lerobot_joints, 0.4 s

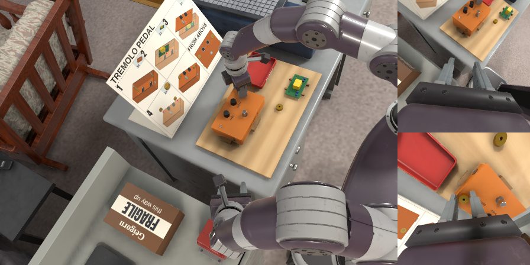R joints -3 41 22 69 0 47 -48, 547 -162 832, 0 0 -100, -78 63 0, 30. L joints 23 8 25 123 72 45 33, 395 168 926, 34 -59 -73, -87 -49 -1, 44. Torso joints 631. Base. Camera 186 362 1827, 37 -29 -88, -86 -48 -19
{"right_j1.pos": -3.1, "right_j2.pos": 41.1, "right_j3.pos": 22.5, "right_j4.pos": 68.9, "right_j5.pos": 0.2, "right_j6.pos": 47.3, "right_j7.pos": -48.0, "right_grip.pos": 32, "left_j1.pos": 23.1, "left_j2.pos": 8.2, "left_j3.pos": 25.1, "left_j4.pos": 123.1, "left_j5.pos": 72.3, "left_j6.pos": 45.1, "left_j7.pos": 33.0, "left_grip.pos": 47, "t1.pos": 631.2, "forward.pos": 0.0, "left.pos": 0.0, "turn_left.pos": 0.0}

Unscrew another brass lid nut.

{"right_j1.pos": -3.1, "right_j2.pos": 41.1, "right_j3.pos": 22.4, "right_j4.pos": 68.8, "right_j5.pos": 0.2, "right_j6.pos": 47.6, "right_j7.pos": 6.7, "right_grip.pos": 32, "left_j1.pos": 23.1, "left_j2.pos": 8.2, "left_j3.pos": 25.1, "left_j4.pos": 123.1, "left_j5.pos": 72.3, "left_j6.pos": 45.1, "left_j7.pos": 32.9, "left_grip.pos": 47, "t1.pos": 631.2, "forward.pos": 0.2, "left.pos": 0.2, "turn_left.pos": 0.0}
